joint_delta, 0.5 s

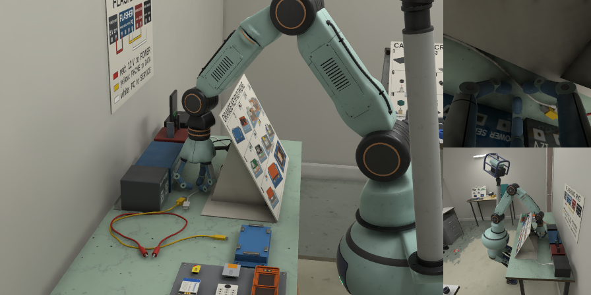R joints 17 21 110 5 37 -103, 423 -135 808, 3 -1 -100, 13 99 -1, 21, tips 0 -18 133, 16 9 133, -16 10 133. Torso joints 161. Base. Camera 179 1260 1472, 12 -93 -36, -99 -14 2

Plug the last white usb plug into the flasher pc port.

R497514502508482505498t500502500i498499500m502498500 B500500500
